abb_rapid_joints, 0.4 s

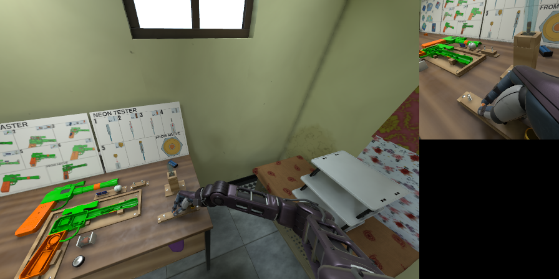R joints 42 36 -69 108 62 -36 48, 411 72 26, -34 65 -68, 88 47 0, 0, tips 12 31 105, 14 45 106, 6 37 58, -8 35 51, -18 34 46. Torso joints 605. Base. Camera 136 -16 560, 79 -13 -60, -16 -99 0
MoveAbsJ [42.3,35.6,-68.7,108.4,62.3,-36.0,48.0], vmax, fine, tool0;
g_MoveTo 0.0;
Set_thumb [12.5,30.6,104.8];
Set_index [13.7,44.8,105.8];
Set_middle [5.7,37.1,57.8];
Set_ring [-8.3,34.8,51.4];
Set_little [-18.1,34.0,46.2];
Set_torso [605.1];
Set_base [0.0,0.0,0.0];

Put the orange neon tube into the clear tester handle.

MoveAbsJ [44.8,36.4,-66.7,112.8,62.1,-40.4,52.5], vmax, fine, tool0;
Set_thumb [12.7,36.0,103.2];
Set_index [14.0,42.9,104.3];
Set_middle [5.7,37.1,58.4];
Set_ring [-8.3,34.9,51.3];
Set_little [-17.8,34.0,46.1];
Set_base [-0.1,-0.1,0.0];
